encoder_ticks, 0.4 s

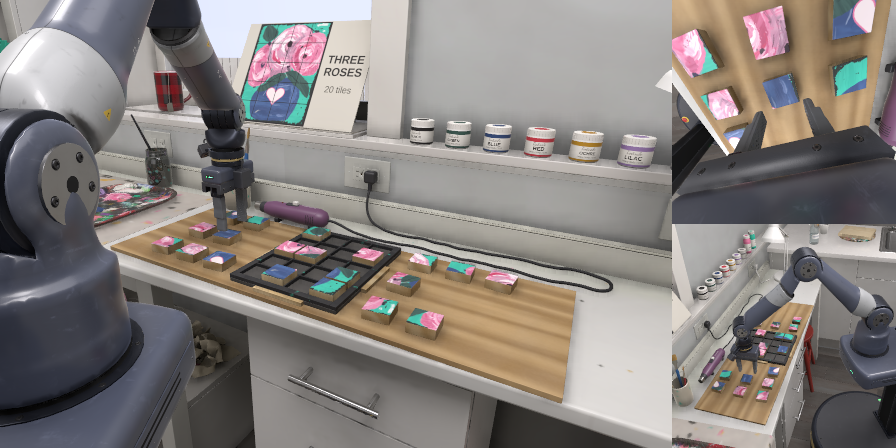R joints 5 56 73 0 51 -69, 589 -47 61, 0 0 -100, 90 -43 1, 56. Torso joints 491. Base. Camera -275 -266 381, 94 0 -35, 0 -100 1
2106,2681,2874,2046,2633,1257,56,491,0,0,2048

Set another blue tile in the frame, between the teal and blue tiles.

2084,2699,2847,2050,2642,1271,56,491,0,0,2048
